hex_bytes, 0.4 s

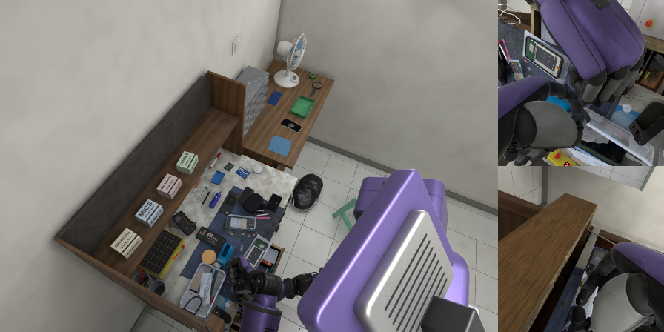R 37 1535 311, -81 33 49, -52 0 -85, 0, tips 29 64 195, 32 94 198, 11 75 125, -17 70 111, -37 69 100. L -43 1437 294, -82 56 -13, -32 -63 -70, 0, tips 58 -137 165, 50 -191 213, 9 -70 112, -17 -66 103, -39 -66 95. Camera 1552, 5 83 56, 100 -6 0

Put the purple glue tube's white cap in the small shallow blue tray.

8108037D9800800800FFF8008008008008008008058097A28038137A78098137BB800800800800800800FFF80080080080C7E97F7800800800800800800800800800
